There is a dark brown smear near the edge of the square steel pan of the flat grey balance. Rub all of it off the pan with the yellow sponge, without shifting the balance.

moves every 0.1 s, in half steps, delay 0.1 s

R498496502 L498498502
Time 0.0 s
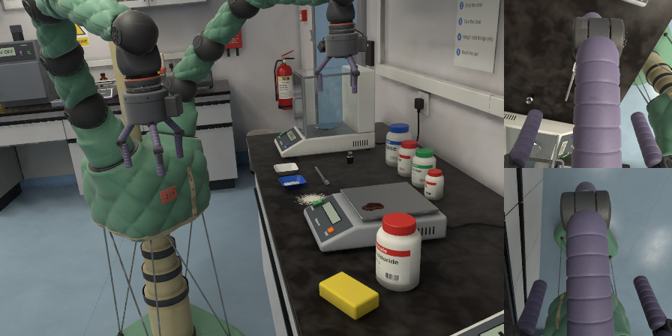C519 R452563444500600500435500424102e392482505 L559552538500600500435500424102e498489601

R510500500500506496500
R528508495500514490500
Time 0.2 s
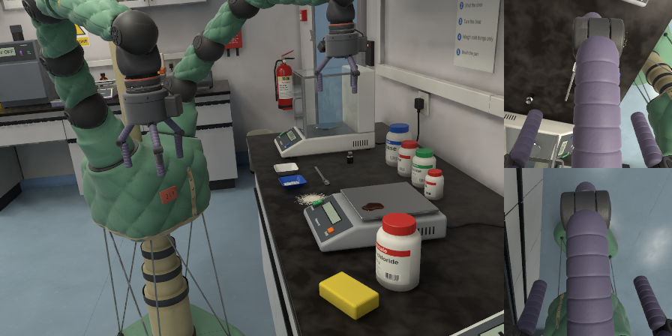C519 R452563444500600500435500424102e392482505 L559552538500600500435500424102e498489601

R552516492499524484500
R570524486499532478500
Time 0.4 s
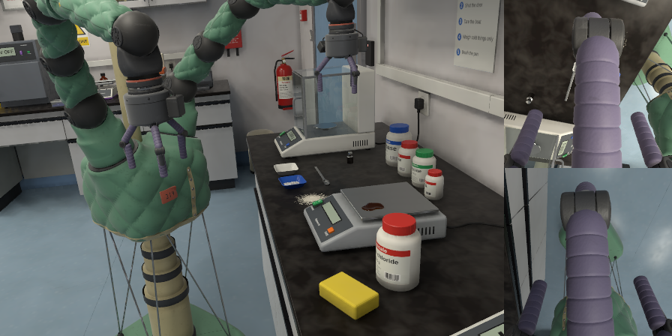C519 R455564443503600500432502427102e393482505 L559552538500600500435500424102e498489601

R583528485499538474500
R587528483499540472500
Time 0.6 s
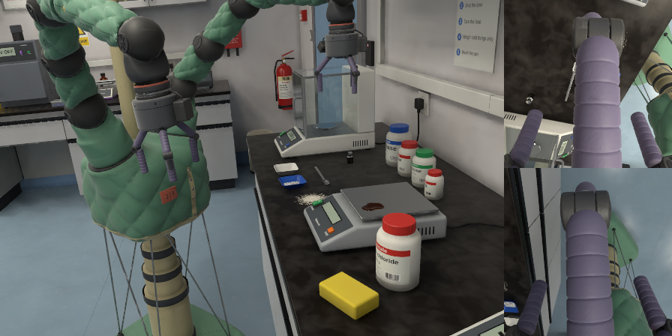C519 R461566442509600499425506434102e395484503 L559552537500600500435500424102e498489601

R589530481499542472500 L498496504
R591528481499542470500
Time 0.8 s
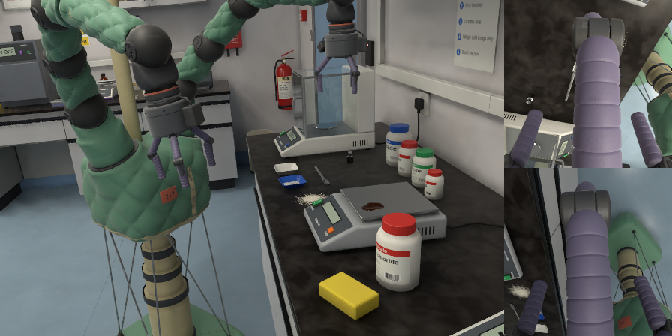C519 R468569440516599498419512443102e397486502 L559552537500600500435500424102e498489601

R591528481499542470500
R591528479499542470500
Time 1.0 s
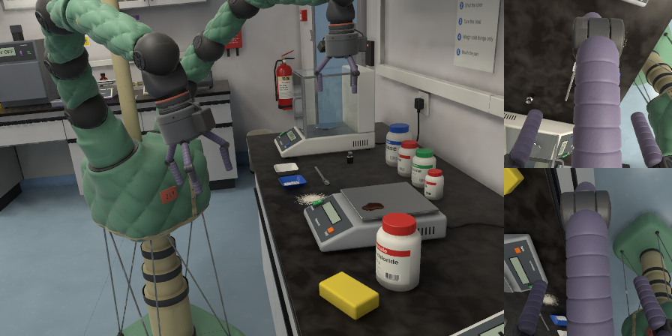C519 R476572439524597495414519453102e400488500 L559552538500600500435500424102e498489601

R589528481499542470500
R589528479499542470500
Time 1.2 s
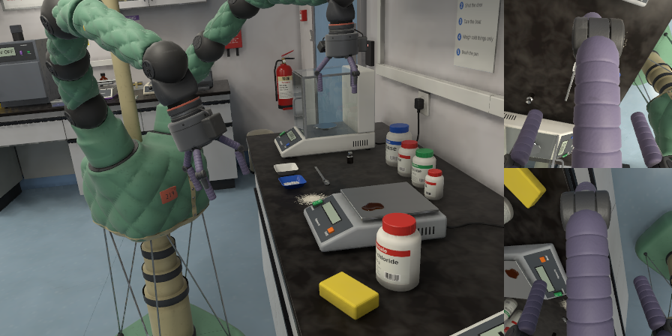C519 R484574437531595492410526464102e402490499 L559552538500600500435500424102e498489601

R589528481499542470500
R591528481499544470500
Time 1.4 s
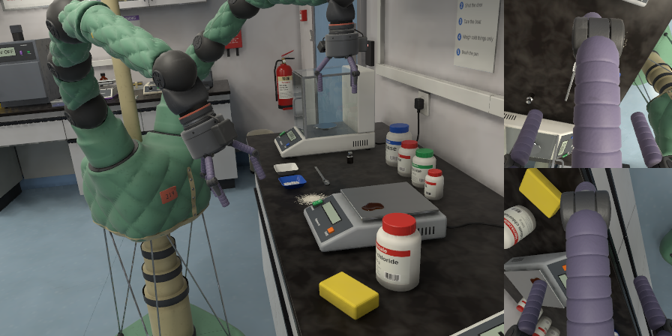C519 R491577435537592488409533475102e405493498 L559552538500600500435500424102e498489601

R589528481499544470500
R589530479499542470500
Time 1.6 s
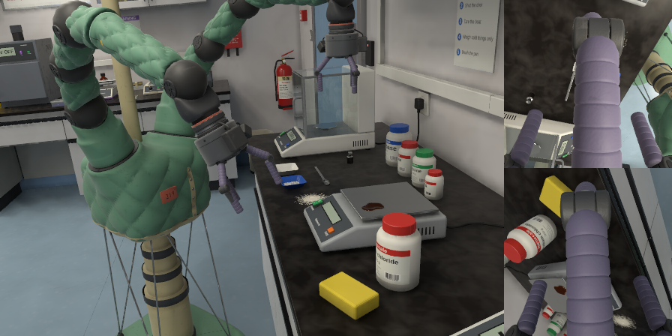C519 R498580433542589483410540486102e408496498 L559552538500600500435500424102e498489601

R587530479497542470500
R587534481497542470500
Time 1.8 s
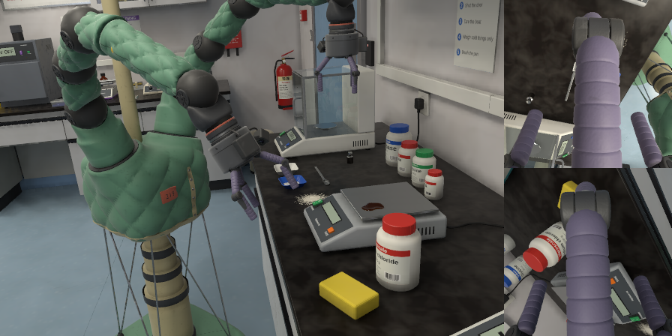C519 R506582431547585478412548497102e412499497 L559552538500600500435500424102e498489601

R585536481497542470500
R583538481499542470500
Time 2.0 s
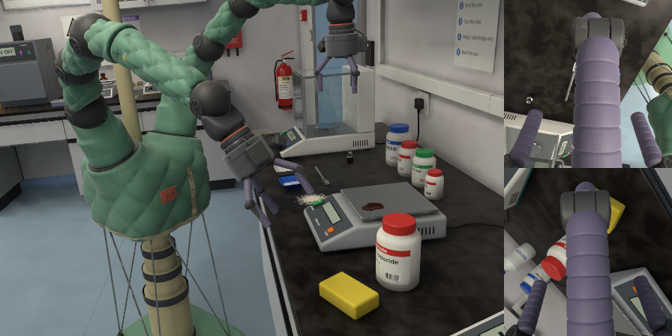C519 R513586429551581471416554507102e416502497 L559552538500600500435500424102e498489601

R579544481499542470500
R579546483499542470500
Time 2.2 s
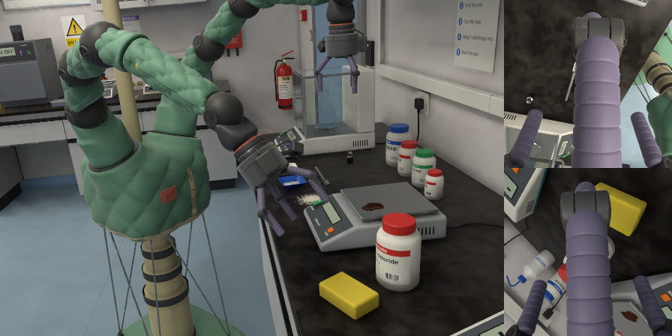C519 R520589427553577465422561517102e420507497 L559552538500600500435500424102e498489601

R575552485497542470500
R571556484497544470500
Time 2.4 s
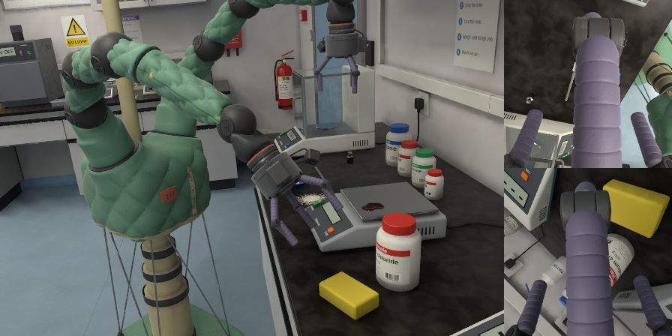C519 R526594426555573459430567526102e425513497 L559552538500600500435500424102e498489601

R565560484497542470500
R559564486499542472500
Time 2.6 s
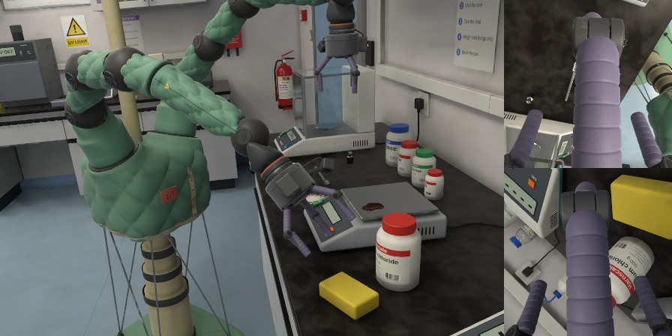C519 R532599424555568452440572534102e430521499 L559552538500600500435500424102e498489601

R546562488499538474500
R534554491499534478500e545624536
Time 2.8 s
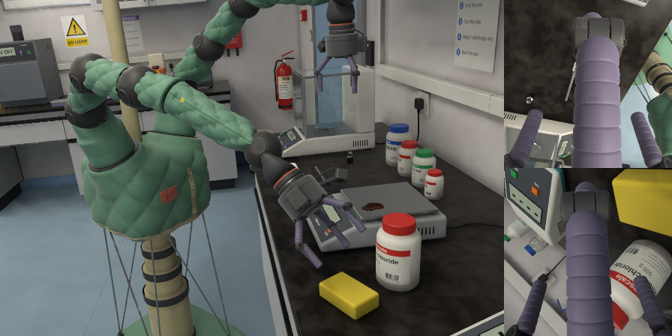C519 R537604423554564446450576540102e435532502 L559552538500600500435500424102e498489601

R522536495497524484500e531590527
R510518498
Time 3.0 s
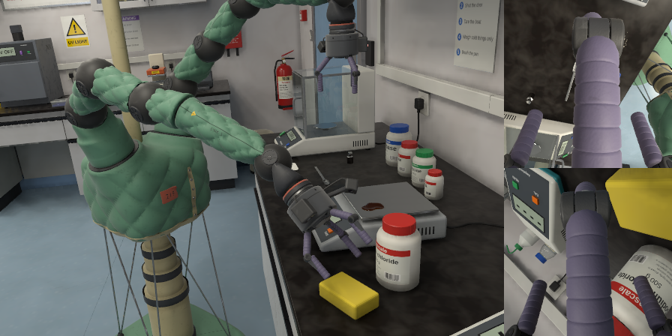C519 R540609422552561441458579545102e438543505 L559552538500600500435500424102e498489601

hold
R498498502498502498500
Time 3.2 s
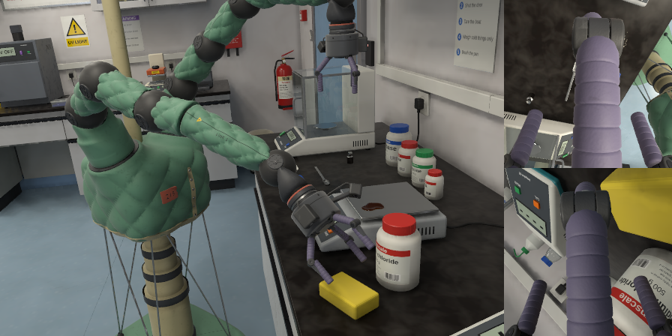C519 R542611422551560438462580546102e440548506 L559552538500600500435500424102e498489601

hold
hold
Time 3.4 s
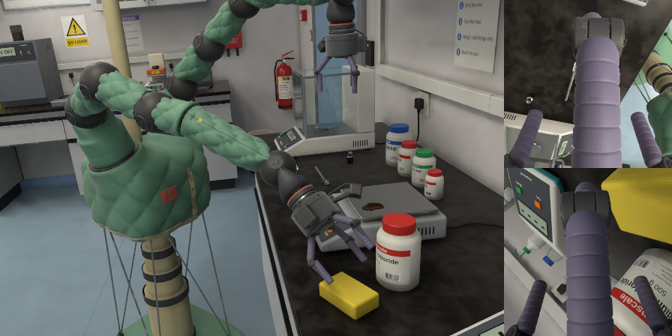C519 R542611422552559438462581545102e440548507 L559552538500600500435500424102e498489601

hold
hold
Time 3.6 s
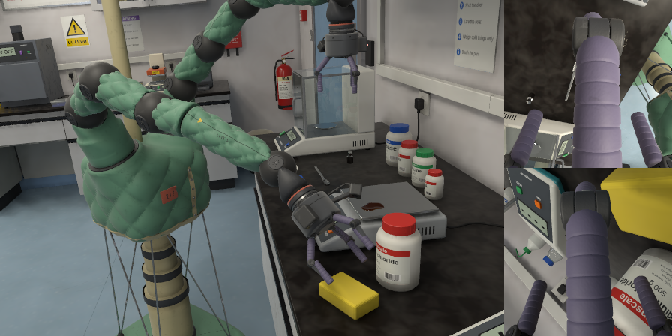C519 R542611422552559438462581545102e440549507 L559552538500600500435500424102e498489601

hold
R496494502
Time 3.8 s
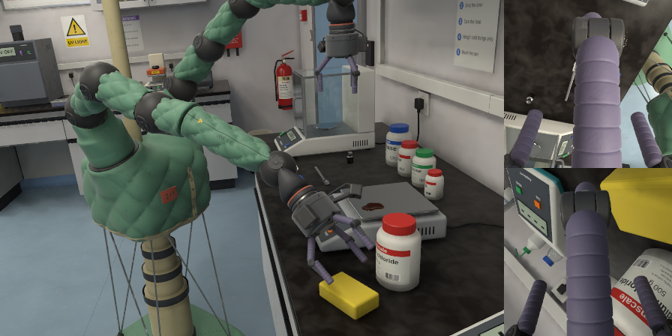C519 R542611422552559438462581545102e440549507 L559552538500600500435500424102e498489601

R494492504
hold
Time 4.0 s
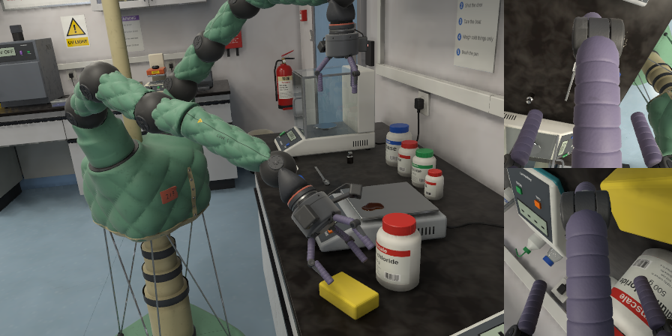C519 R542611422552559438462581545102e440549507 L559552538500600500435500424102e498489601

R494494504
hold
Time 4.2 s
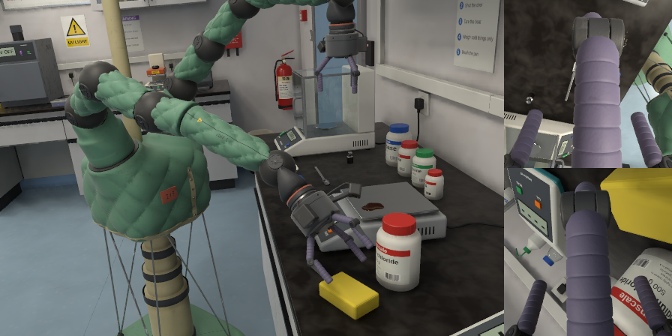C519 R541611422551559438462581545102e440548507 L559552538500600500435500424102e498489601

hold
hold
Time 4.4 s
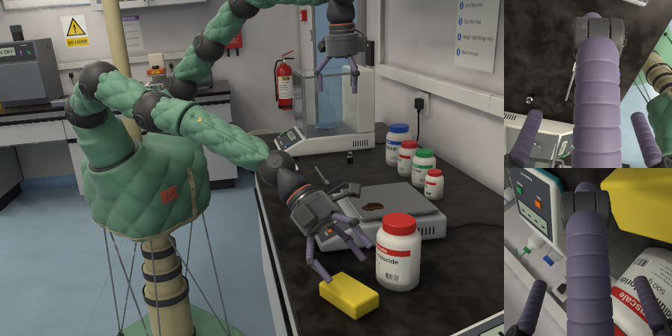C519 R541610422552559438462581545102e440548507 L559552538500600500435500424102e498489601

R498512502
R498530502e508522494
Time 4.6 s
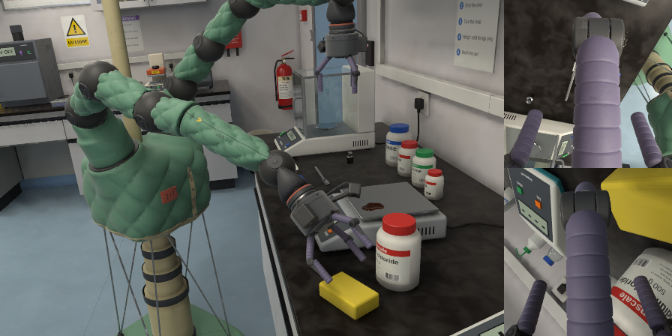C519 R541610422551559438462581545102e440548507 L559552538500600500435500424102e498489601

R498552502e512536492
R498560502e512548496
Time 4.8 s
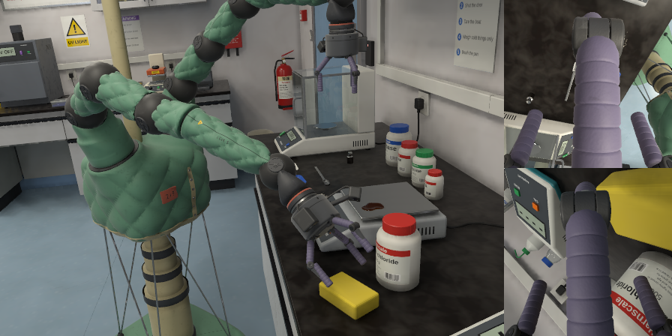C519 R541613422551559438462581545102e440550507 L559552538500600500435500424102e498489601

R500558504
R498548504
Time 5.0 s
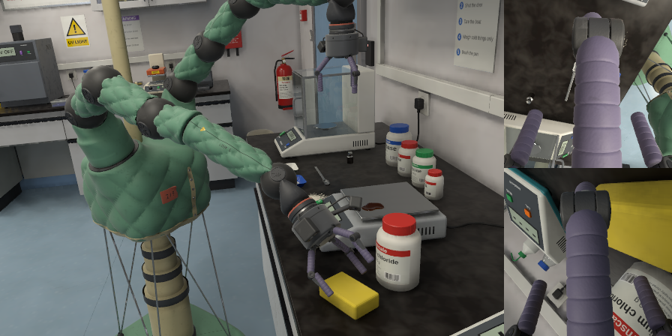C519 R541619422551559438462581545102e441552507 L559552538500600500435500424102e498489601

R498528502
hold
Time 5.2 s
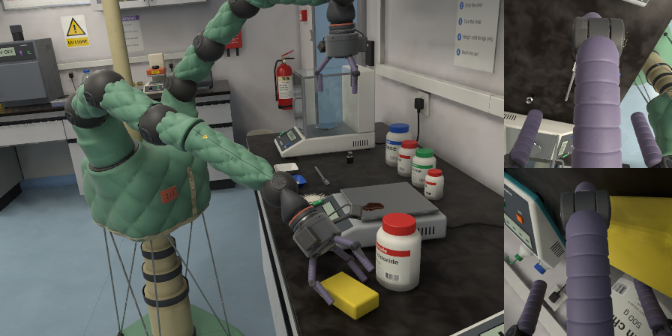C519 R542623422551559438462581545102e442557507 L559552538500600500435500424102e498489601

hold
hold
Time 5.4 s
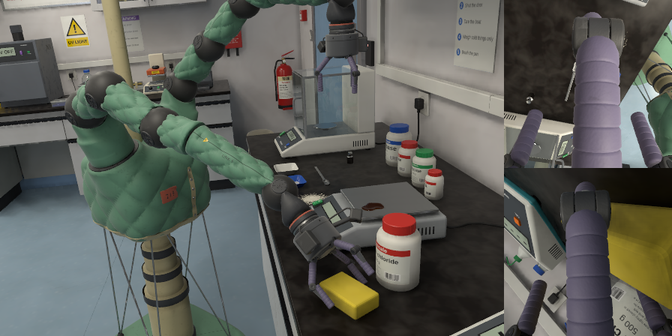C519 R542624422551559438462581545102e442558507 L559552538500600500435500424102e498489601

hold
R496496504500500500460
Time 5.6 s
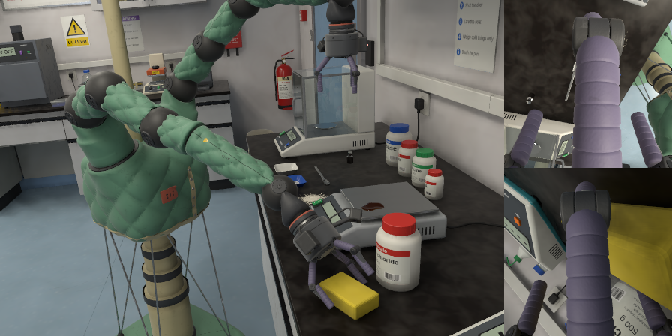C519 R542624422551559438462581545102e442558507 L559552538500600500435500424102e498489601

R496496502500500500460
R496496502500500500460
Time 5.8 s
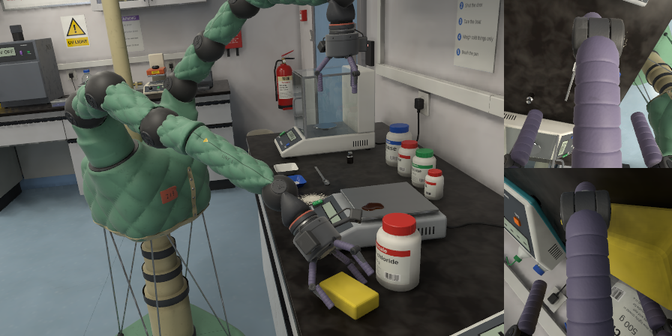C519 R542624422551559438462581545102e442559507 L559552538500600500435500424102e498489601

hold
R496498504500500500460
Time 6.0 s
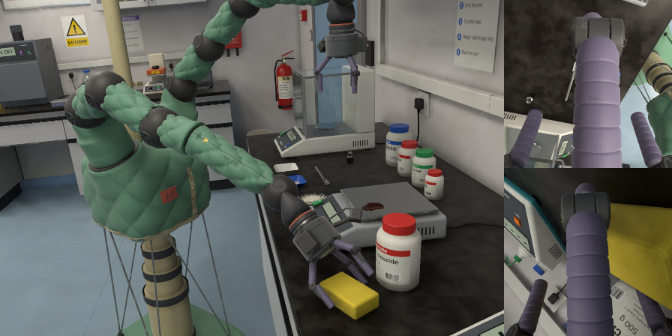C519 R542624422551559438462581545095e442558507 L559552538500600500435500424102e498489601

R498496502500500500461
hold
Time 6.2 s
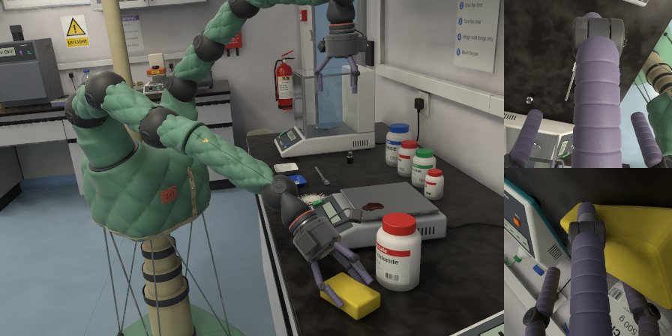C519 R542624422551559438462581545063e442558507 L559552538500600500435500424102e498489601

hold
hold
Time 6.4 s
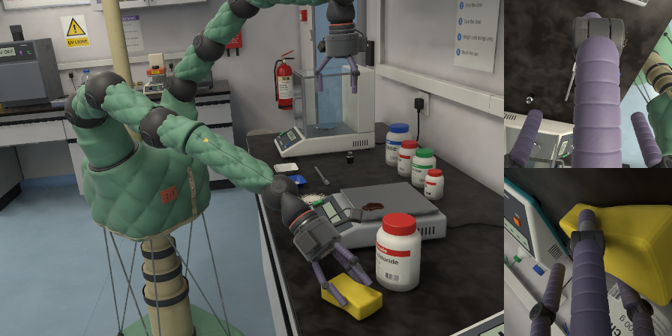C519 R542624422551559438462581545052e442558507 L559552538500600500435500424102e498489601

hold
R496484504
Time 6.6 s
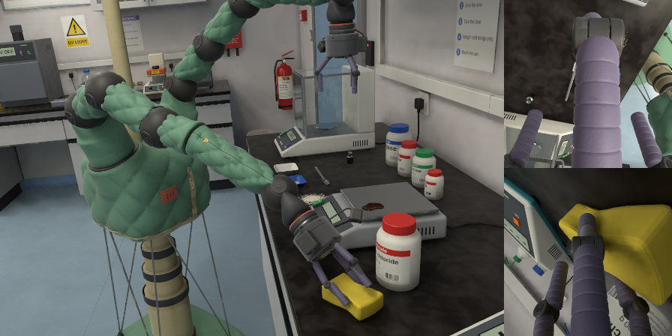C519 R542624422551559438462581545051e442558507 L559552538500600500435500424102e498489601

R494460508
R492428512500498498500
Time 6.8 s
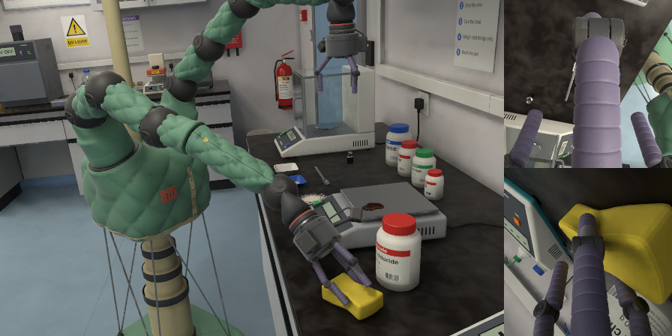C519 R542624422551559438462581545051e442558507 L559552538500600500435500424102e498489601

R489396520500496498500
R485380534500492500500
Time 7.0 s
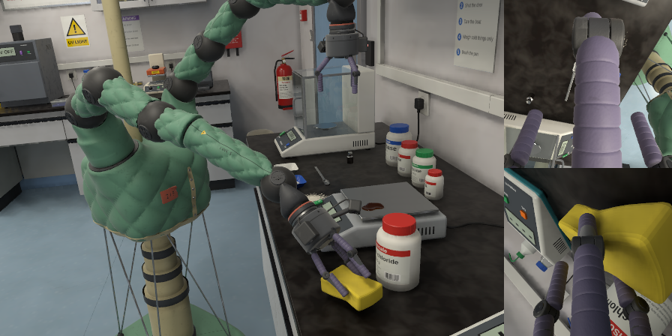C519 R541618423552559438462581545051e441554507 L560552538500600500435500424102e498489601

R478380555500490500500
R473394581500488502500e453390526
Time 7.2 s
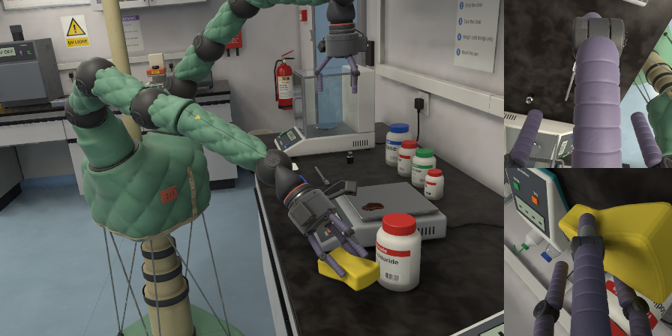C519 R540608425554558439462581544051e438546508 L559552538500600500435500424102e498489601

R470418607500488502500
R482442625500488502500
